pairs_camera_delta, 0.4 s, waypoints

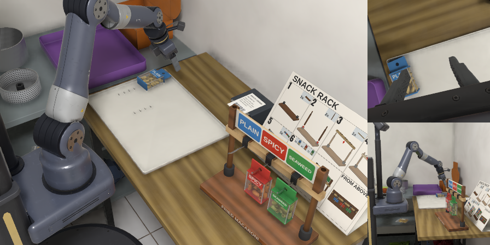R -45 -222 1699, 30 55 78, 53 58 -62, 72. Base. Camera 1121, 0 -75 -67

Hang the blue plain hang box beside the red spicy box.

position x=-99 y=+5 z=+97 rotation rx=-7.9 ry=-10.8 rz=+1.6
